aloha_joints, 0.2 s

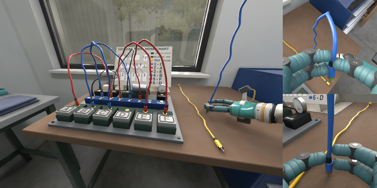R joints 15 37 -2 92 -100 31 -132, 577 -301 40, 84 47 -29, 47 -88 -7, 7, tips 0 -13 130, 12 10 131, -12 11 131. L joints 133 23 -82 59 -54 57 -81, 489 -234 462, 25 -65 -72, -86 -50 15, 1, tips 0 12 130, 12 -4 131, -12 -8 130. Torso joints 481. Base. Head 0 23. Camera 201 0 251, 92 0 -39, 0 -100 0
[2.315, 0.407, -1.434, 1.032, -0.950, 0.988, -1.409, 0.01, 0.000, 0.012, 0.130, 0.012, -0.004, 0.131, -0.012, -0.008, 0.130, 0.262, 0.642, -0.037, 1.602, -1.738, 0.547, -2.297, 0.06, 0.000, -0.013, 0.130, 0.012, 0.010, 0.131, -0.012, 0.011, 0.131, 0.481, 0.000, 0.000, 0.000, 0.000, 0.402]

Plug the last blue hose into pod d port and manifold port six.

[2.314, 0.408, -1.434, 1.033, -0.951, 0.987, -1.408, 0.00, 0.000, 0.001, 0.122, 0.012, 0.005, 0.125, -0.012, 0.000, 0.126, 0.262, 0.642, -0.037, 1.602, -1.739, 0.547, -2.297, 0.03, 0.000, -0.013, 0.129, 0.012, 0.005, 0.131, -0.012, 0.010, 0.131, 0.481, 0.000, 0.000, 0.000, 0.000, 0.402]
